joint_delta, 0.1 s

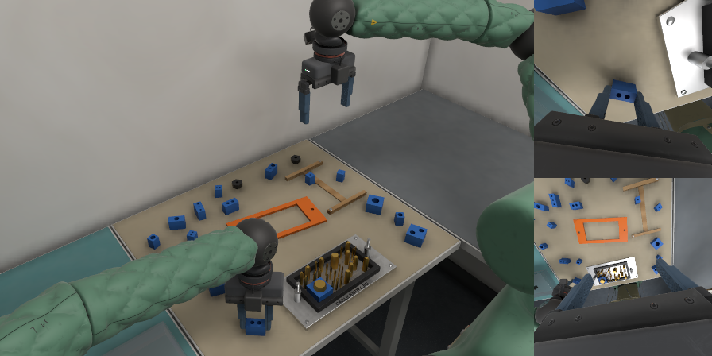R joints 126 40 -94 109 -58 98 -110, 633 -106 1143, 0 0 -100, 0 -100 0, 110. L joints 126 55 -123 143 104 -78 39, 460 217 835, -9 8 -99, -65 -76 0, 41. Torso joints 458. Camera -22 534 1653, 64 -47 -61, -60 -80 -1

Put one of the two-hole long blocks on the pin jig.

L502501503500505497498490
